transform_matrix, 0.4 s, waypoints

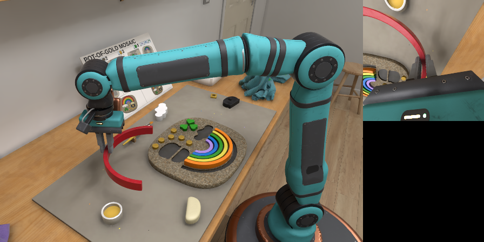R 468 550 130, 0 1 -100, 67 74 1, 13. Camera -124 783 645, 61 -55 -57, -65 -76 2
matrix: -0.739 0.674 0.005 0.468 0.674 0.739 0.013 0.550 0.005 0.012 -1.000 0.130; gripper: 0.013

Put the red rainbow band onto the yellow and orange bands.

matrix: -0.976 0.218 -0.001 0.426 0.218 0.976 0.022 0.481 0.006 0.021 -1.000 0.131; gripper: 0.000
